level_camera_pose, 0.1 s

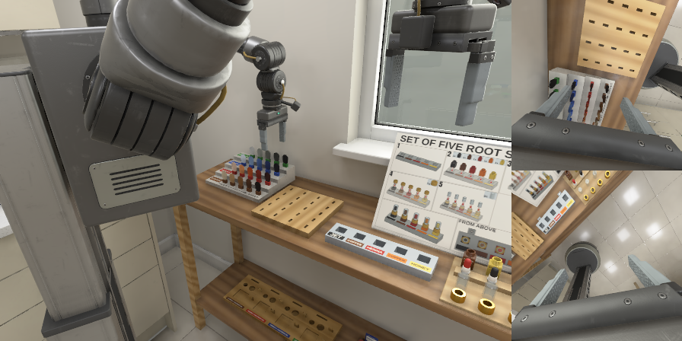R 226 112 436, 0 100 0, 38 0 -92, 110. L 41 369 1049, 0 100 1, -65 1 -76, 91. Base. Camera 584, -2 41 91, 100 6 0
R557528359500600500538500408110 L510592512500600501435501424091 B500500500

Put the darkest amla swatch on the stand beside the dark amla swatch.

L508592507500600500435500424110
